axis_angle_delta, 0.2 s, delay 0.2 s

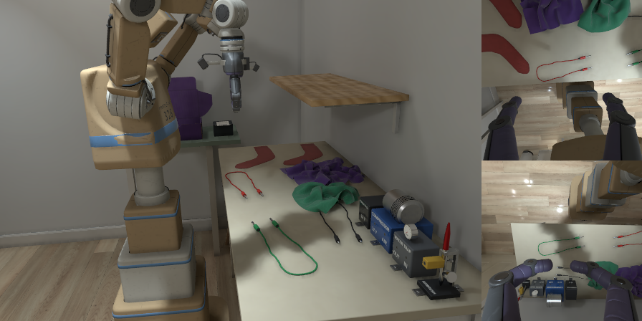R 306 -343 399, 0 0 -100, 0 100 0, 24, tips 0 -21 130, 0 20 130. L 343 161 343, 0 0 -100, 0 -100 0, 126, tips 0 75 146, 0 -74 147. Base. Camera 256 -1312 581, 6 95 -31, 100 -7 -5

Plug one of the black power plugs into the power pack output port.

right position: 0.0 -0.3 -0.1; rotation: 0.98 0.21 0.03 0.1; gripper: 2.4; index: 0.0 0.0 0.0
left position: 0.0 -0.3 0.0; rotation: 0.98 0.18 -0.10 0.1
base: 6.2 -9.4 8.8
